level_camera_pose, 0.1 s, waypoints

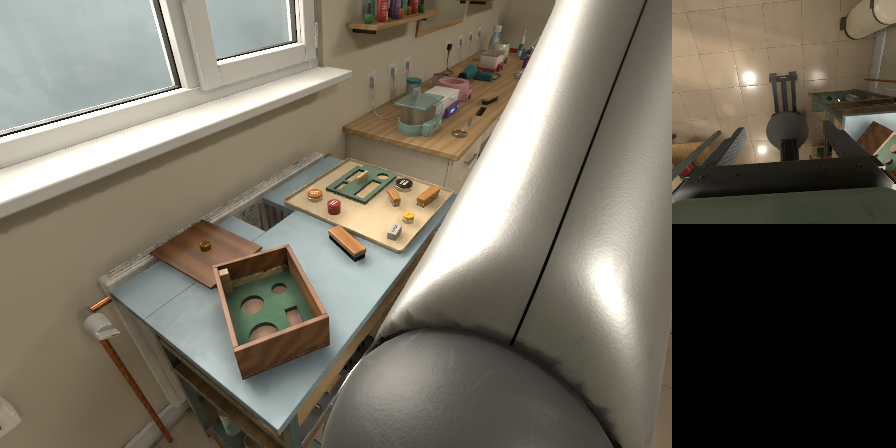R 33 337 37, 0 100 0, -82 0 57, 110. Base. Camera 625, 0 60 80, 100 1 0
R508584259500600500418500557110 B500500500

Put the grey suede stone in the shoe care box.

R507584262500600500418500557070
